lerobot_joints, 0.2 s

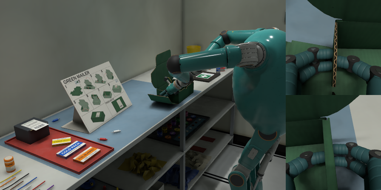R joints 88 41 -99 100 -149 67 12, 576 -105 26, 71 -6 -70, -3 -100 6, 4, tips 0 -17 127, 12 4 129, -12 4 131. L joints 83 47 -98 106 -160 66 18, 565 127 23, 75 0 -66, 1 -100 1, 0, tips 0 8 129, 12 -7 130, -12 -7 132. Torso joints 477. Base. Camera -390 1674 709, 54 -77 -34, -82 -56 -4
{"right_j1.pos": 88.2, "right_j2.pos": 41.4, "right_j3.pos": -99.0, "right_j4.pos": 100.3, "right_j5.pos": -149.5, "right_j6.pos": 67.3, "right_j7.pos": 12.5, "right_grip.pos": 3, "right_thumb_x.pos": 0.0, "right_thumb_y.pos": -17.1, "right_thumb_z.pos": 127.4, "right_index_x.pos": 11.5, "right_index_y.pos": 4.3, "right_index_z.pos": 129.2, "right_middle_x.pos": -11.5, "right_middle_y.pos": 4.3, "right_middle_z.pos": 130.6, "left_j1.pos": 83.2, "left_j2.pos": 47.2, "left_j3.pos": -97.9, "left_j4.pos": 106.4, "left_j5.pos": -160.1, "left_j6.pos": 65.9, "left_j7.pos": 17.6, "left_grip.pos": 0, "left_thumb_x.pos": 0.0, "left_thumb_y.pos": 7.7, "left_thumb_z.pos": 128.5, "left_index_x.pos": 11.5, "left_index_y.pos": -7.1, "left_index_z.pos": 129.9, "left_middle_x.pos": -11.5, "left_middle_y.pos": -6.9, "left_middle_z.pos": 131.5, "t1.pos": 477.5, "forward.pos": 0.0, "left.pos": 0.0, "turn_left.pos": 0.0}

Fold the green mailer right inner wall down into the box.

{"right_j1.pos": 85.7, "right_j2.pos": 39.5, "right_j3.pos": -101.9, "right_j4.pos": 100.7, "right_j5.pos": -161.0, "right_j6.pos": 70.4, "right_j7.pos": 20.2, "right_grip.pos": 0, "right_thumb_x.pos": 0.0, "right_thumb_y.pos": -10.9, "right_thumb_z.pos": 124.8, "right_index_x.pos": 11.5, "right_index_y.pos": -2.5, "right_index_z.pos": 126.4, "right_middle_x.pos": -11.5, "right_middle_y.pos": -4.5, "right_middle_z.pos": 126.0, "left_j1.pos": 82.7, "left_j2.pos": 46.8, "left_j3.pos": -98.1, "left_j4.pos": 106.0, "left_j5.pos": -161.2, "left_j6.pos": 66.3, "left_j7.pos": 18.1, "left_grip.pos": 0, "left_thumb_x.pos": 0.0, "left_thumb_y.pos": -6.8, "left_thumb_z.pos": 117.7, "left_index_x.pos": 11.5, "left_index_y.pos": 5.8, "left_index_z.pos": 122.1, "left_middle_x.pos": -11.5, "left_middle_y.pos": 7.1, "left_middle_z.pos": 121.6, "t1.pos": 475.7, "forward.pos": 0.0, "left.pos": -0.1, "turn_left.pos": 0.0}
